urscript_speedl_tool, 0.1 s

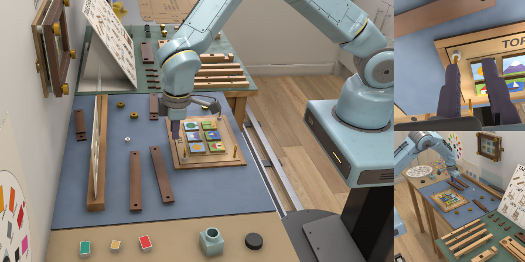R -21 553 797, -1 100 0, -16 0 99, 23. Base. Camera 640, 3 56 83, 100 -6 0

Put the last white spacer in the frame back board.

speedl(in_tool([0.187, 0.127, -0.004, 0.00, 0.00, 0.00]), a=5)
rq_move(175)
set_base([0.000, 0.000, 0.00])
